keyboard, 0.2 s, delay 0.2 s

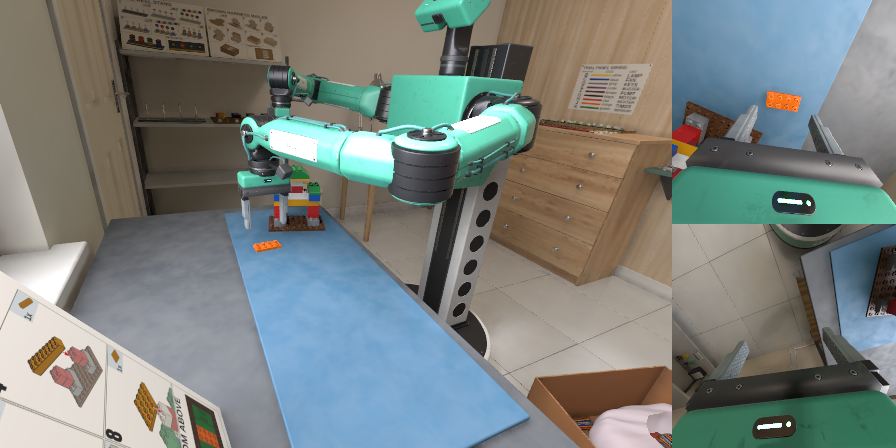R -177 209 1137, -1 100 1, 24 1 -97, 110. L -150 319 718, 1 100 -1, -87 0 -49, 76. Base. Camera 401, 3 40 91, 100 -6 0

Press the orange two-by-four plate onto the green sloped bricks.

-
